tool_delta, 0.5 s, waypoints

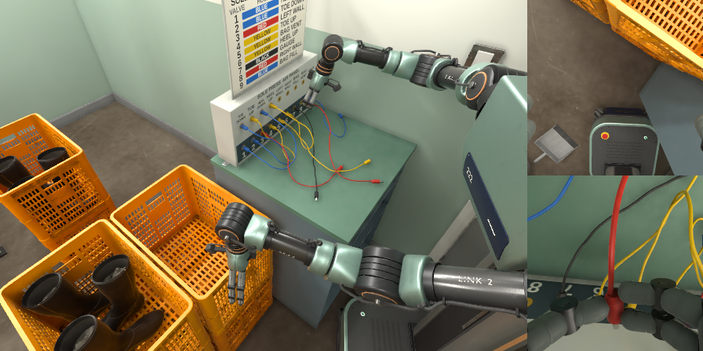R 167 656 1016, -23 97 7, -45 -4 -89, 7, tips 0 -13 130, 12 10 130, -12 12 131. L -71 776 379, 0 100 0, 17 0 99, 126, tips 0 75 145, 12 -74 147, -12 -74 147. Base. Camera 823, -1 72 69, 100 2 0

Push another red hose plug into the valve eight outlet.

R490383566519495513493t500518486i500485490m500483489 L500500500 B500500500
